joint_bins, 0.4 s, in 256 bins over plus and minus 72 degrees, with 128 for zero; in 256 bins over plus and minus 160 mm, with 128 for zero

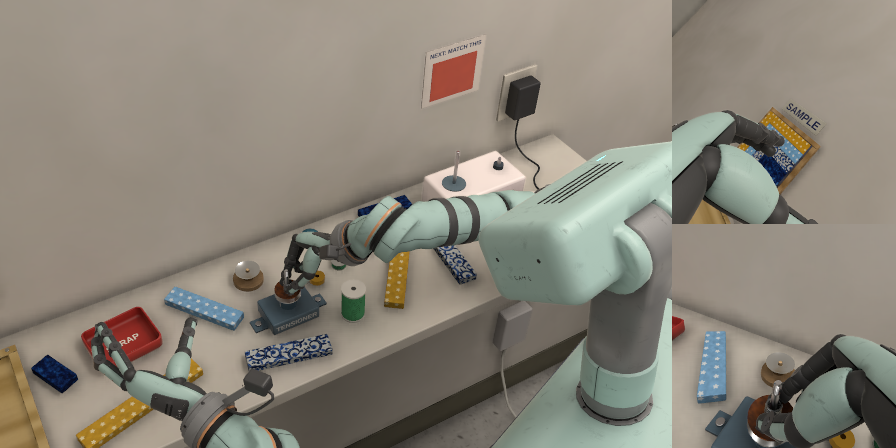R joints 58 45 -46 113 58 -88 126, 559 -71 71, 18 53 -83, 95 -32 0, 3, tips 13 26 105, 14 47 106, 5 36 60. L joints 21 15 -3 142 4 -66 124, 500 209 259, 83 -55 10, -53 -83 -18, 81, tips 13 10 103, 18 -89 104, 3 -89 105. Torso joints 225. Camera -55 514 974, 49 -55 -68, -75 -66 0

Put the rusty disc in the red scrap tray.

131 129 130 129 133 124 129 0 128 128 128 127 129 128 128 128 127 128 128 128 128 128 128 128 255 128 128 128 128 128 128 128 128 128 128
